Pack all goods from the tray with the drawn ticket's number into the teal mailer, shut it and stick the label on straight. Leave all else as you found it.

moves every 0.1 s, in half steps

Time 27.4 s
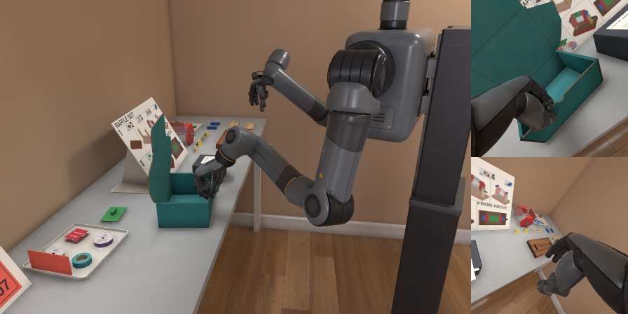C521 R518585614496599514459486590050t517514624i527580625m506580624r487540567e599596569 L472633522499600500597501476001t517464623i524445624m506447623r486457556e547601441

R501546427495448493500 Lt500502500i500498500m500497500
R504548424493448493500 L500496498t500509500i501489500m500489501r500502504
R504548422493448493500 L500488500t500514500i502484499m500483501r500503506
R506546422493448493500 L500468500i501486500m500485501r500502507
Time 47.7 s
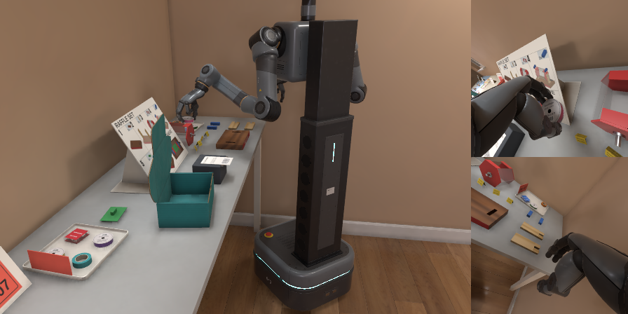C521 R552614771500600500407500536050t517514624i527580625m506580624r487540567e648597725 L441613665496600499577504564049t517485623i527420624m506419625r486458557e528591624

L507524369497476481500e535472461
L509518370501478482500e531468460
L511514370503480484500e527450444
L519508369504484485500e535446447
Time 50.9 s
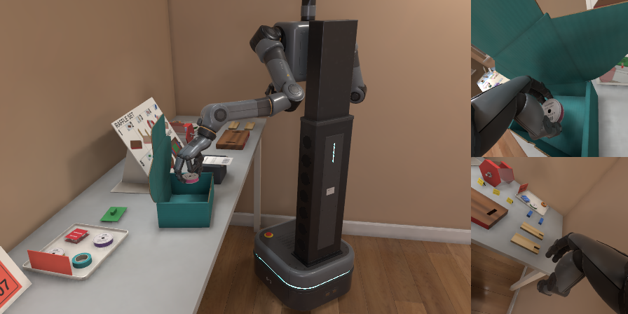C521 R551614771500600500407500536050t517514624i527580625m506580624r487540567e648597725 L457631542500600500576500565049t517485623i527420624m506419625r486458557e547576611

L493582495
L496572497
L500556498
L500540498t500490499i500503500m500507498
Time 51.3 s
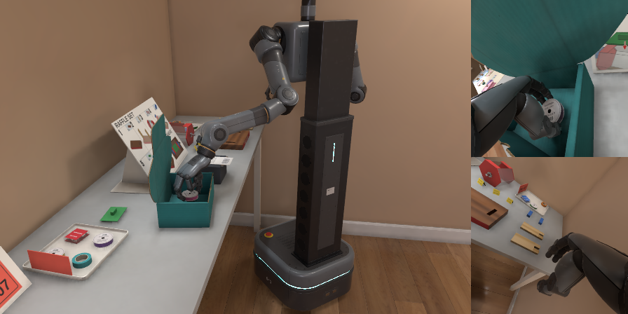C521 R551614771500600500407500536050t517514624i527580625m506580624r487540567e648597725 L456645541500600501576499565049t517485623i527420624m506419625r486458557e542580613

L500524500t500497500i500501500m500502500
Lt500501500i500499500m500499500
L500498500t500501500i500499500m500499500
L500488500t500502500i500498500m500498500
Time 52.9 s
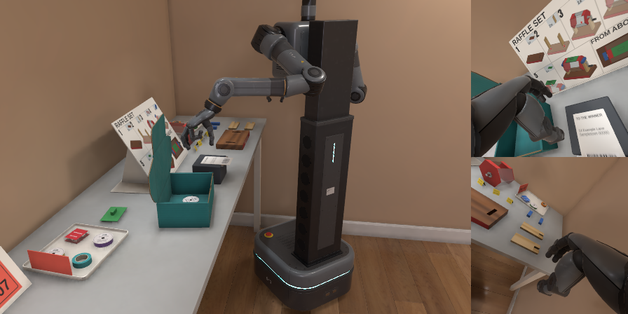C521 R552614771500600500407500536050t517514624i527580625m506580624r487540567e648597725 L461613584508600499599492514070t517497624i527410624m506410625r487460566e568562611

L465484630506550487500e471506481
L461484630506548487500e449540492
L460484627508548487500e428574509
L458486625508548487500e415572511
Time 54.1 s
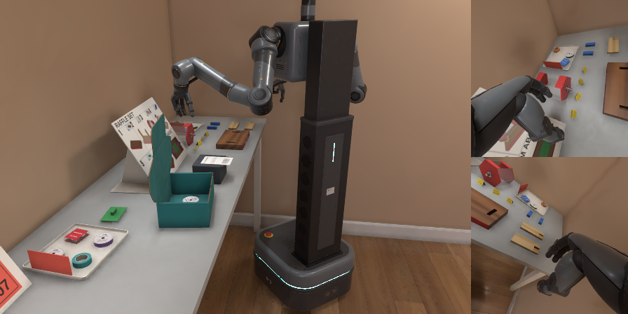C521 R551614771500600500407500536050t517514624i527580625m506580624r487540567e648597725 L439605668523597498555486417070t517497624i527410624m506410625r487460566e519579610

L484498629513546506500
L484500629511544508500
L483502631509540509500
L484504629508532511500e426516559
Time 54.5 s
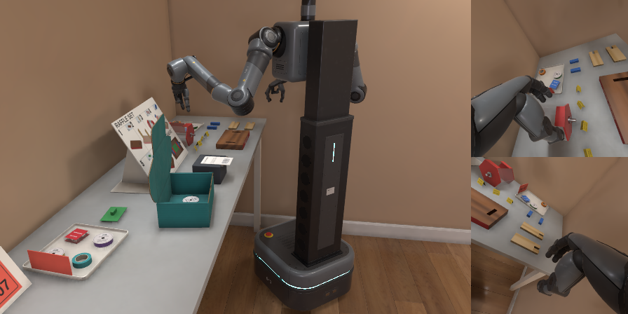C521 R551614771500600500407500536050t517514624i527580625m506580624r487540567e648597725 L435605696517599499526494404070t517497624i527410624m506410625r487460566e500581618

L486508629506518511500
L488514628504506513500
L492522628504502515500
L494530627502500512500
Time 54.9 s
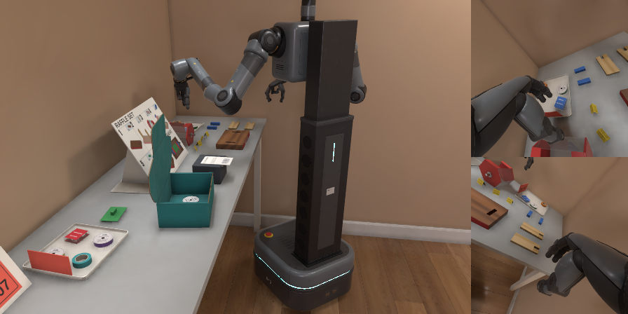C521 R551614771500600500407500536050t517514624i527580625m506580624r487540567e648597725 L433609724508600499520498402070t517497624i527410624m506410625r487460566e488584632

L500538626502498511500
L505546622502498511500t500502500i500497500m500498500e487522581
L509554621503498509500
L512556615503498507500t500502500m500498500
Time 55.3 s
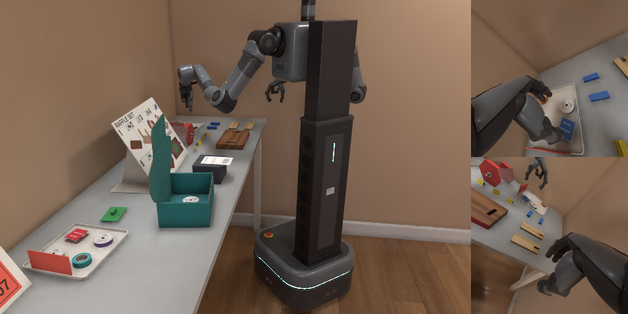C521 R551614771500600500407500536050t517514624i527580625m506580624r487540567e648597725 L434619751502600499520499402073t517498624i528408624m506408625r487460566e483588650

L512548593
L510536566
L507520535
hold
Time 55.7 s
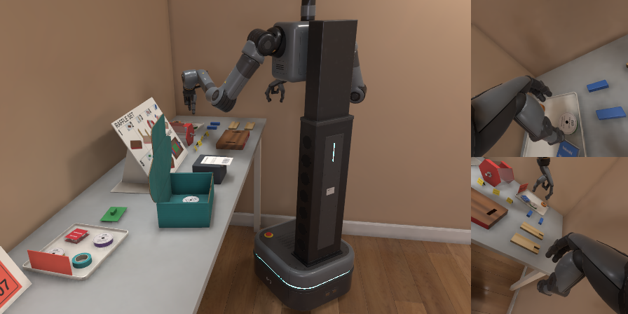C521 R551614771500600500407500536050t517514624i527580625m506580624r487540567e648597725 L435625763501600500521500402074t517499624i528408624m506408625r487460566e482589662

hold
hold
hold
hold
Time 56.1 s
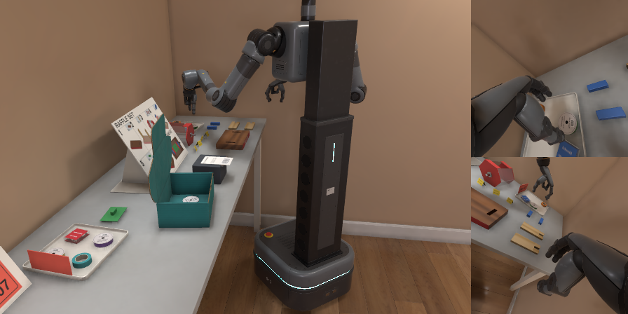C521 R551614771500600500407500536050t517514624i527580625m506580624r487540567e648597725 L435625763501600500521500402074t517499624i528408624m506408625r487460566e482589662

hold
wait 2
L500526498t500498500i500502500m500501499
L498556500500500502500t500493501i500504501m500503500r500500499
L496578499t500498500i500502500m500501500r500500501
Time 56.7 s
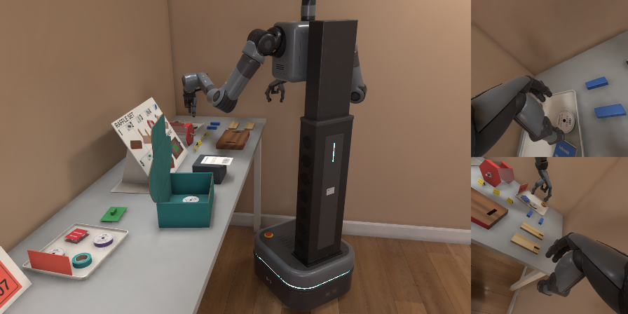C521 R551614771500600500407500536050t517514624i527580625m506580624r487540567e648597725 L435631763500600500521500402071t517497624i528409625m506409624r487460566e484590662

L496582499m500501500
L500570498r500500501
L500550500t500499500i500502500m500503500
L500528500t500497500m500502500r500500499
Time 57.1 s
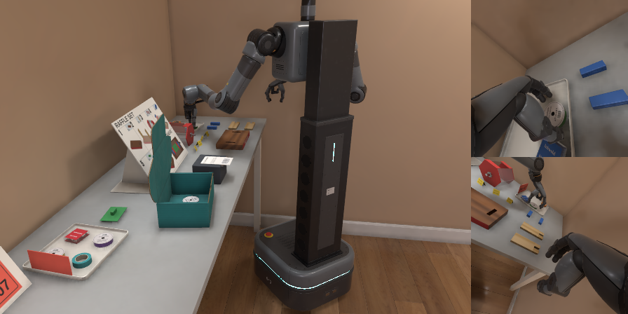C521 R551614771500600500407500536050t517514624i527580625m506580624r487540567e648597725 L435646763500600500521500402069t517496624i527410625m506410624r487460567e486592663

L500512500t500498500i500503500m500502500
Li500501500
L500500498t500494500i500504500m500504500r500500499
Lt500499500i500501500m500501500r500500501
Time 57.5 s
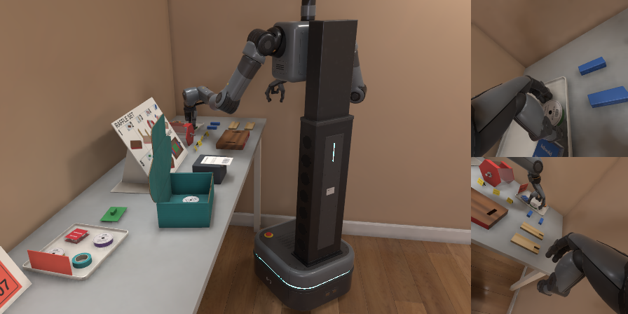C521 R551614771500600500407500536050t517514624i527580625m506580624r487540567e648597725 L435647763500600500521500402063t517493624i527413625m506413625r487460566e486592663

Lt500495500i500504500m500503500r500500499
Lt500501500i500501500m500501500r500500501
Lt500498500i500503500m500503500
Li500501500m500501500
Lt500493500i500503500m500503500r500500499
Lt500499500i500501500m500501500r500500499
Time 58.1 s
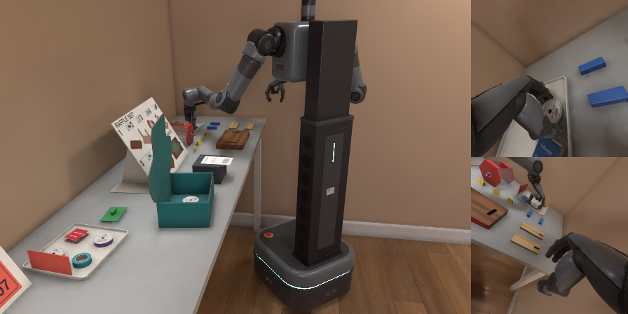C521 R551614771500600500407500536050t517514624i527580625m506580624r487540567e648597725 L435647763500600500521500402053t517487624i527418625m506417625r487460566e486592663

Lt500495500i500504500m500503500
Lt501491499i500506500m500506499r500500497
L502500498t501487499i499507500m500507499
Lr500500497
Lt501487498i499508499m500507499r500500497
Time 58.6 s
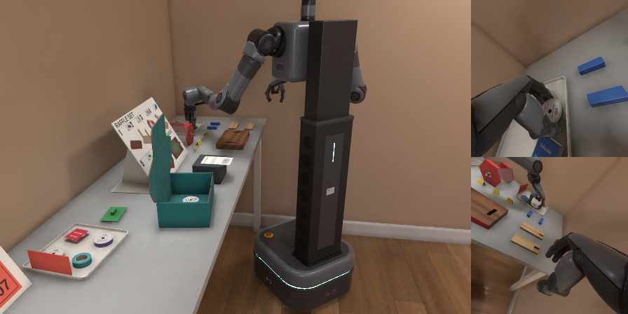C521 R551614771500600500407500536050t517514624i527580625m506580624r487540567e648597725 L435647762500600500521500402049t517485624i527420625m506419624r487460563e486592663

L500494500
L500482500r500500497
L500458498r500500497
L501436494
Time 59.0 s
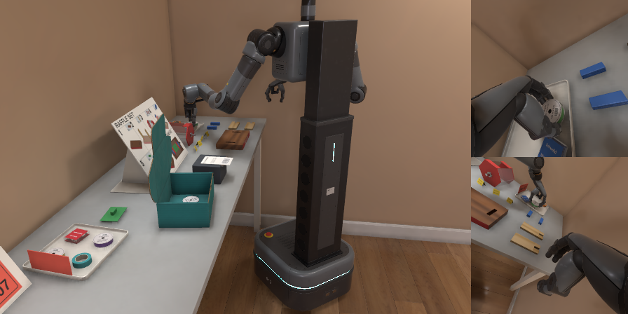C521 R551614771500600500407500536050t517514624i527580625m506580624r487540567e648597725 L435641762499600500521500402049t517486623i527420625m506420624r487460559e486592662

L499414482
L498404461r500499498
L495408430
L491422403499500496500e501486427
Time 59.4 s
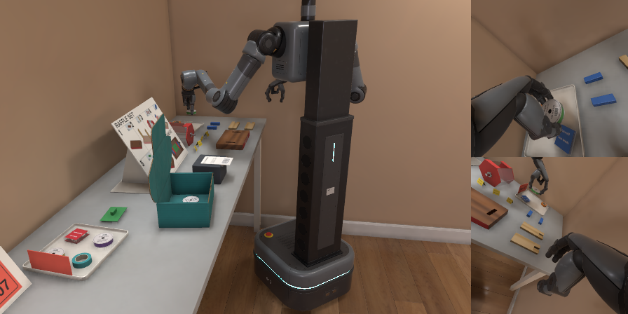C521 R551614771500600500407500536050t517514624i527580625m506580624r487540567e648597725 L434622751499600500521501402049t517486623i527420625m506420624r487459557e483589653

L490432385499500494500r500498499e509484420
L493442379499502492500e515480417
L498450374497502491500e523478417
L502458371498500489500e531480420
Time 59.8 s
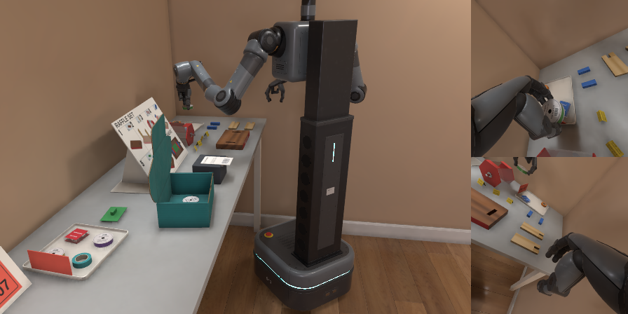C521 R551614771500600500407500536050t517514624i527580625m506580624r487540567e648597725 L433610725505600500521499402049t517486623i527420625m506420624r486457556e487585636

L507470367498500488500e541482423
L511480366498500488500
L515488365496496487500
L517494365496490487500
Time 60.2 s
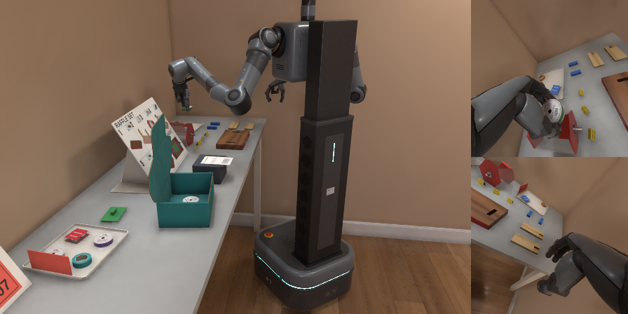C521 R551614771500600500407500536050t517514624i527580625m506580624r487540567e648597725 L436606696513599500523497403049t517486623i527420625m506420624r486457556e498582620

L517498365494478487500
L517500365492464489500
L517502365491456491500
L518504363489454492500
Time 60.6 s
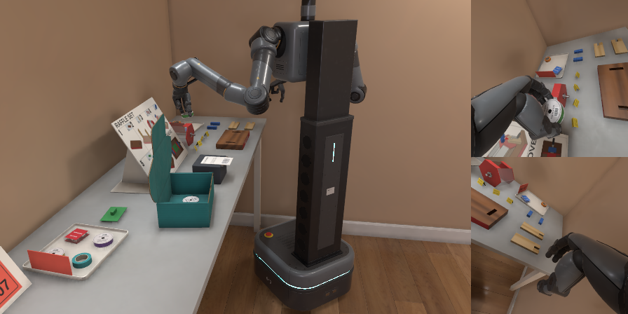C521 R551614771500600500407500536050t517514624i527580625m506580624r487540567e648597725 L440606667521598500547490413049t517486623i527420625m506420624r486457556e515578609

L520504363487454494500
L521504366488452496500
L527506367488452498500
L531508369488454500500
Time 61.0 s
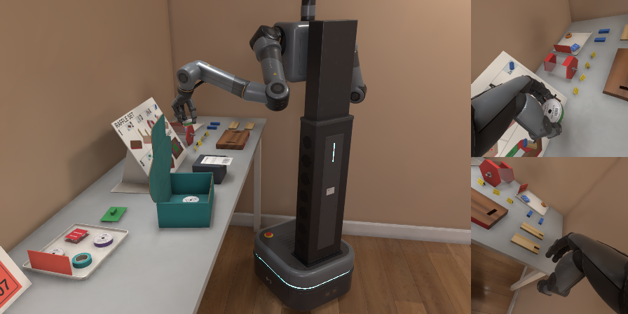C521 R551614771500600500407500536050t517514624i527580625m506580624r487540567e648597725 L445607638523597499574482436049t517486623i527420625m506420624r486457556e534574605

L535508370487454504500e585488512
L539510372489454506500
L538512374491454509500e572500532
L539514372491454509500e561508536
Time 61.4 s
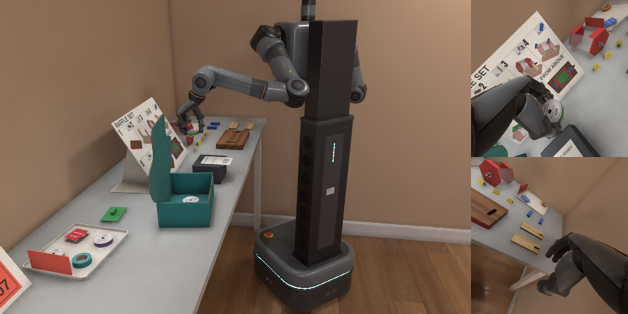C521 R552614771500600500407500536050t517514624i527580625m506580624r487540567e648597725 L454610610519598500593482467049t517486623i527420625m506420624r486457556e552572609

L538518374490454511500e558484519
L536520374492454511500e560448493
L532520373494454511500e548430479
L527520371494454513500e529450484
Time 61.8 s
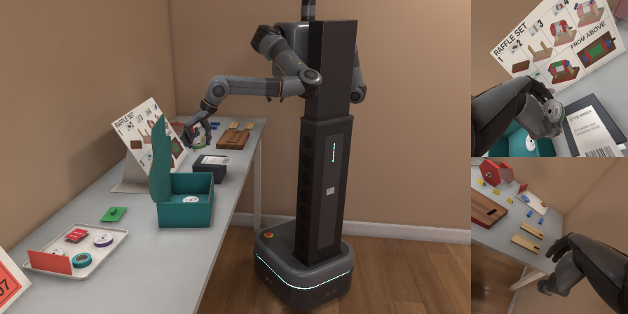C521 R552614771500600500407500536050t517514624i527580625m506580624r487540567e648597725 L461614582511599500599489502049t517486623i527420625m506420624r486457556e564564609

L517520367494452513500e507484495
L509518368496452512500e486516500
L499514366496452512500e458550508
L494510361496452510500e431574513
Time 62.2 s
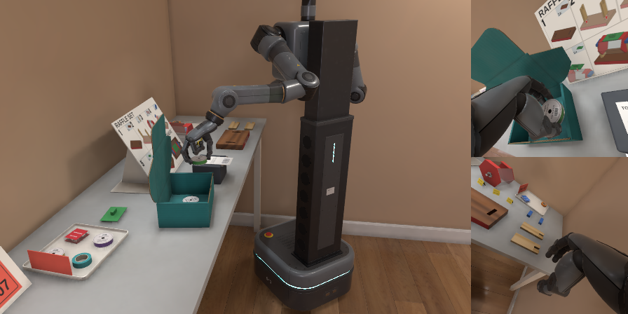C521 R552614771500600500407500536050t517514624i527580625m506580624r487540567e648597725 L463618552503600500593497538049t517486623i527420625m506420624r486457556e561566609

L487508366499452508500e406572507
L480508371499454506500e402542491
L478506397497462504500e421510477
L479500426498474502500e443494477
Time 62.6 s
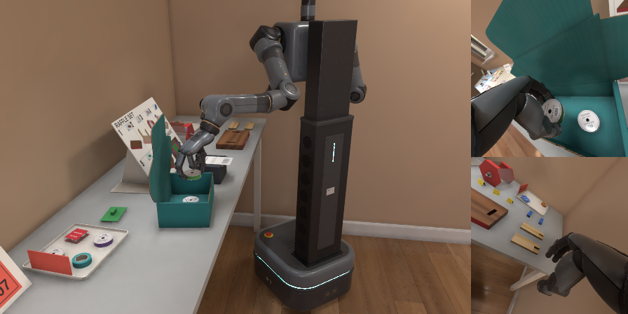C521 R551614771500600500407500536050t517514624i527580625m506580624r487540567e648597725 L460620528500600501577500564049t517486623i527420625m506420624r486457556e542574607

L488498464498486502500
L493498491
hold
hold
